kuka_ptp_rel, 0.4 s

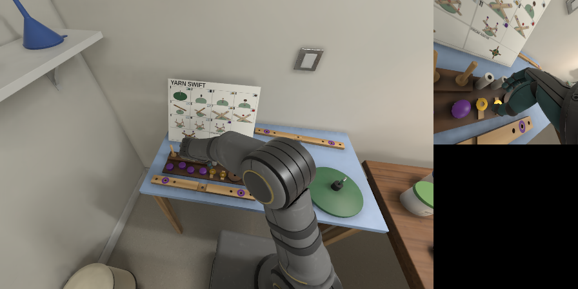R joints -41 28 8 104 -49 60 120, 419 242 80, 0 -1 -100, 75 -66 0, 40, tips 13 13 104, 18 65 105, 3 66 105. Torso joints 514. Base. Camera 16 173 682, 64 11 -76, 17 -99 0

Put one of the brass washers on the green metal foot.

PTP_REL {A1 -1.30, A2 3.59, A3 -0.33, A4 -0.93, A5 -1.42, A6 -1.35, A7 2.63}
GRIP(40.2)
